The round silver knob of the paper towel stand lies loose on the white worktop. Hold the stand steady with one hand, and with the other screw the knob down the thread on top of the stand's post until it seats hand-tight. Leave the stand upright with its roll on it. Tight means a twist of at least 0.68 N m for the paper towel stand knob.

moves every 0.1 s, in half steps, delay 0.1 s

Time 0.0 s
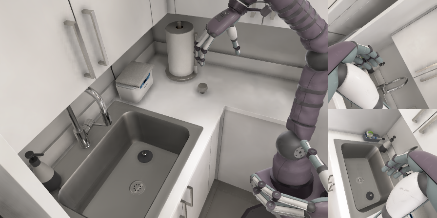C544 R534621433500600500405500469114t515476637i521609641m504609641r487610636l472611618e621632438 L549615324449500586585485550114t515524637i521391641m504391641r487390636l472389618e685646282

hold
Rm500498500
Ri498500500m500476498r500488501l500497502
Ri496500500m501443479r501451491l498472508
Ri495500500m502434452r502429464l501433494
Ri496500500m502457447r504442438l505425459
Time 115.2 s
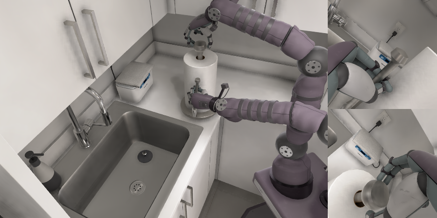C544 R525649501510597521410500544059t515504640i524578641m506578640r491533570l478532562e608626423 L519693482491523597600501509000t513448634i519466637m503460640r488459636l472441620e610651371

R503498497t500503500m500501500
Rt500503500m500501500
Rt499500500i500499500m500499500
Rt500510499i499493499m500492498r500500498l500500498
Rt501521497i499487498m500487496r500500496l500500497 Ll502505498
Rt502529495i498484497m500484495
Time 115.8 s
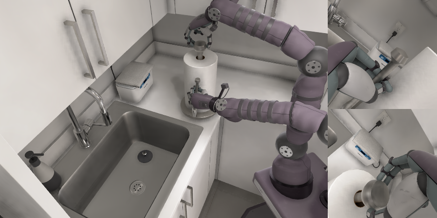C544 R525648501510597521410500544053t515509640i524578640m506576640r491532570l478532563e608626423 L519693482491523597600501509000t513448634i519466636m503460640r488459635l472441620e610651371

Rr500500496l500501497
Rt502529495i498485497m500484496r500501496l500501497 Ll501504499
Rl500501497
Rm500484495r500501497l500501497
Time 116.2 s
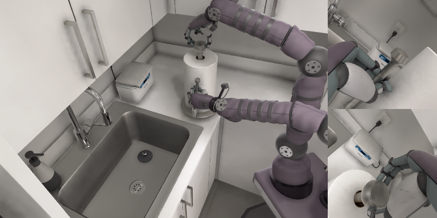C544 R525648501510597521410500544050t515511640i524576640m506575640r491533565l478532558e608626423 L519693482491523597600501509000t513448634i519466637m503460640r488459635l473441619e610651371

Rr500501497l500501497
hold
Rr500501497l500501497
hold
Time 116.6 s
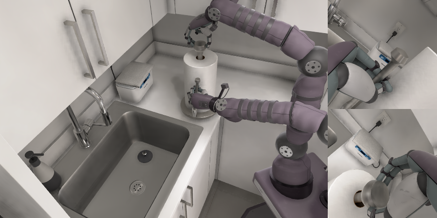C544 R525648501510597521410500544050t515511640i524576640m506575641r491534561l478534555e608626423 L519693482491523597600500509000t513448634i519466637m503460640r488459635l473441619e610651371

R503502497500502500500r500501498 Lr500501499
R501504498500506500500r499502498l499501499
R501508498500514500500e492498491
R501510498500522500500
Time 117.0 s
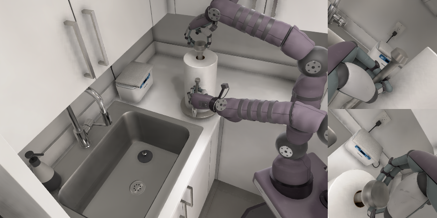C544 R525648501510597521410500544050t515511640i524576640m506575641r491536558l477535552e608626423 L519693482491523597600500509000t513448634i519466637m503460640r488459635l473441619e610651371

R501510498500530500500
R500510500498534499500
R502510501498538499500t508529494
R502510501498538499500
